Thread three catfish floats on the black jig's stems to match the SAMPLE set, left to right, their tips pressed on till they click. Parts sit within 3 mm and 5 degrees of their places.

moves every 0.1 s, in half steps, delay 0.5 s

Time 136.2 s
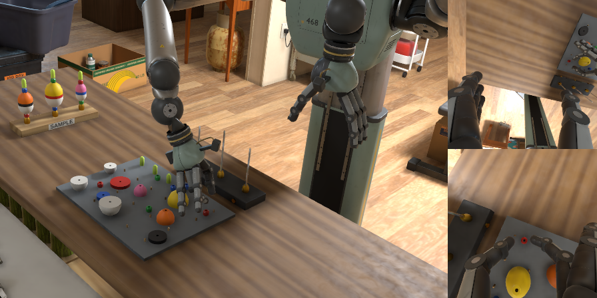C528 R503695558547587483465500406025t500478645i523600631m500521646r477601631e463598638 L562628521500600500418500557126t500576645i523426647m500426647r477426647e633537536

R503516503
R502510501
hold
hold
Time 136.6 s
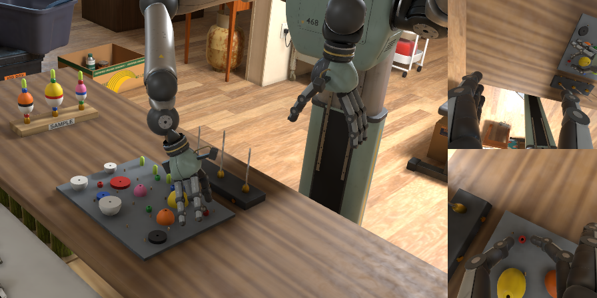C528 R502702557549586487473500404025t500478645i523600631m500521646r477601631e466600633 L562628520500600500418500557126t500576645i523426647m500426647r477426647e633537536

Rt500501500i500502498m500499500r500502498
Rt500504500m500496500
R501498503
Rt500504500i500503497m500496500
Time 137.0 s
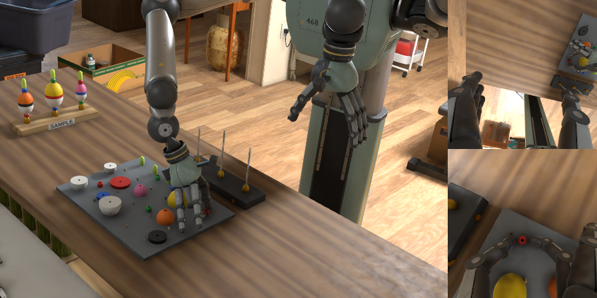C528 R502706557548586487473500404025t500478645i523600631m500521646r477601631e467603632 L562628521500600500418500557126t500576645i523426647m500426647r477426647e633537536

Rt500504500m500496500
Rt500504500m500496500
Rt500504500m500496500
Rt500504500m500496500
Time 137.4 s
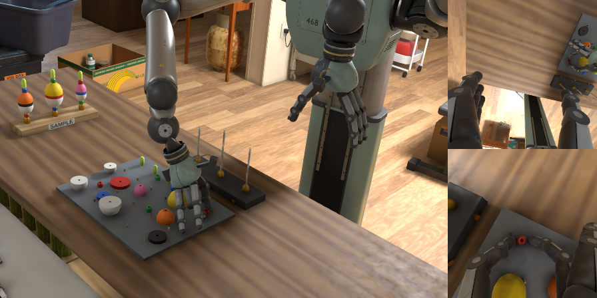C528 R502706557548587487473500404022t500479645i523599632m500519646r477600631e467603632 L562628521500600500418500557126t500576645i523426647m500426647r477426647e633537536

Rt500500501m500499500
Rt500503499i500502498m500495498r500501499
Ri500499501m500494497r500498502
Rt500505498i500498502m500493498r500496503
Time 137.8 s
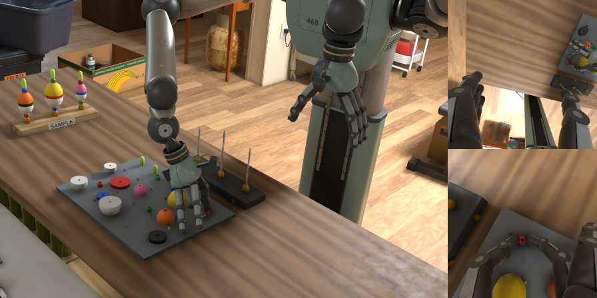C528 R502706557548587487473500404013t500483645i523599632m500515646r477600631e467603632 L562628521500600500418500557126t500576645i523426647m500426647r477426647e633537536

Rt500505498i500497502r500496503
Ri500497502
Rr500495503
R501498503i500496503r500495503
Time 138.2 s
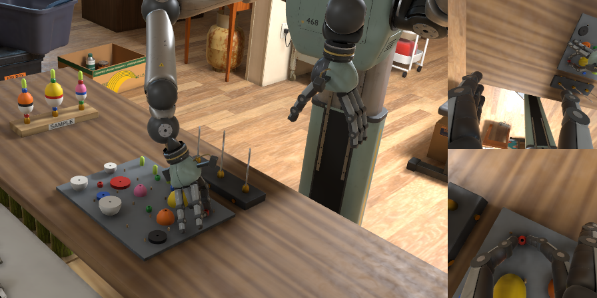C528 R502706557548587487473500404011t500484645i523598633m500513646r477600632e467603632 L562628521500600500418500557126t500576645i523426647m500426647r477426647e633537536

R501494503i500495503r500495504
R501486503r500495503
R502472501
R501458503i500497502r500500499e493472502
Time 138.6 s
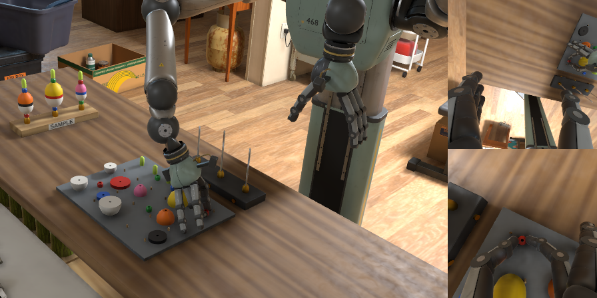C528 R502706557548587487473500404010t500485645i523595636m500513647r477595635e467603632 L562628521500600500418500557126t500576645i523426647m500426647r477426647e633537536

R504440506500496500500r500499500
R509428510500494500500
R517420517500488500500
R522416526500480500500
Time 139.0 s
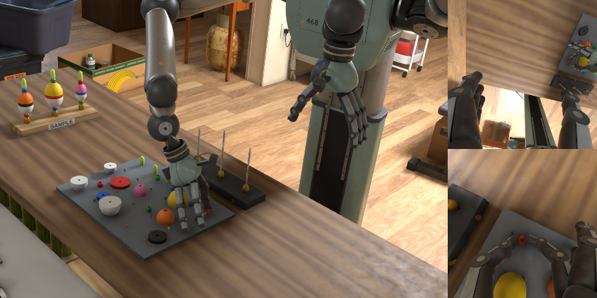C528 R502704557548587487473500404010t500485645i523589639m500513647r477589640e467603633 L562628521500600500418500557126t500576645i523426647m500426647r477426647e633537536

R527414530500476500500e495444502
R530416533501474498500
R535420537500474500500
R539430543502480501500
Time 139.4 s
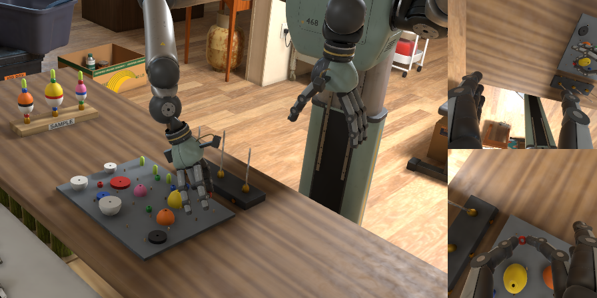C528 R504691559548587488476500403010t500485645i523587641m500513647r477587640e464595635 L562628521500600500418500557126t500576645i523426647m500426647r477426647e633537536

R546454553503488499500
R550480559501494498500e489494528
R546494553e493500523
R537496543
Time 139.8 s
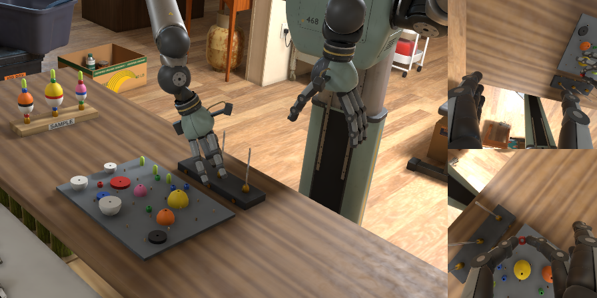C528 R509673565550587496493499400010t500485645i523587641m500513647r477587640e462584638 L562628521500600500418500557126t500576645i523426647m500426647r477426647e633536536

R525498529
R517500517
R508498507
R503498503
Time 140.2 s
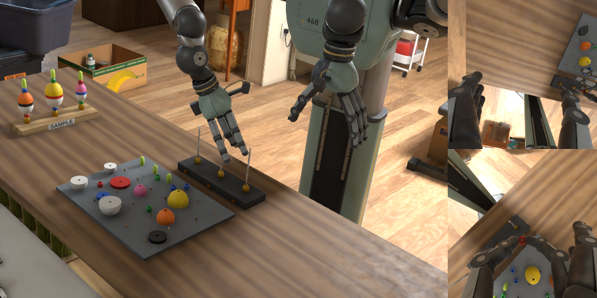C528 R519665577550587500502500400010t500485645i523587641m500513647r477587640e460579643 L562628521500600500418500557126t500576645i523426647m500426647r477426647e633537536

hold
hold
R510502502
R519506501
